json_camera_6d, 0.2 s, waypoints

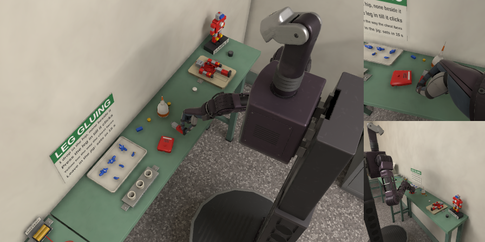R 12 29 1414, -35 80 49, -72 -56 40, 2, tips 13 27 104, 14 46 105, 6 37 56, -8 35 50, -18 34 45. Base. Camera 1228, 0 -58 -81
{"arm": {"position": [0.012, 0.029, 1.414], "rotation": [-0.599, 0.217, -0.771, -0.722, -0.563, 0.402], "gripper": 0.002, "thumb": [0.013, 0.027, 0.104], "index": [0.014, 0.046, 0.105], "middle": [0.006, 0.037, 0.056], "ring": [-0.008, 0.035, 0.050], "little": [-0.018, 0.034, 0.045]}, "base": [0.000, 0.000, 0.000]}

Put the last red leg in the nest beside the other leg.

{"arm": {"position": [0.016, 0.011, 1.401], "rotation": [-0.548, 0.259, -0.796, -0.774, -0.519, 0.363], "gripper": 0.000, "thumb": [0.014, 0.032, 0.103], "index": [0.015, 0.042, 0.104], "middle": [0.005, 0.037, 0.056], "ring": [-0.008, 0.035, 0.049], "little": [-0.018, 0.034, 0.045]}, "base": [0.000, 0.000, 0.000]}
